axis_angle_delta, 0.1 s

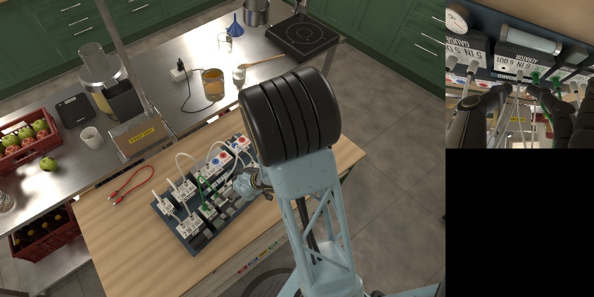R 519 -186 125, 58 8 -81, -14 99 0, 27, tips 0 -26 176, 30 124 157, 0 25 178, -30 130 152. Base. Camera 194 151 1087, 40 -39 -83, -76 -65 -7

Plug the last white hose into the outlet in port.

position: -2.9 -0.8 1.9; rotation: -0.08 0.99 0.12 4.2; gripper: 2.6; thumb: 0.0 0.1 0.0; index: 0.0 0.1 0.0; middle: 0.0 -0.1 0.0; ring: 0.0 -0.4 0.4
base: 0.0 0.0 0.0
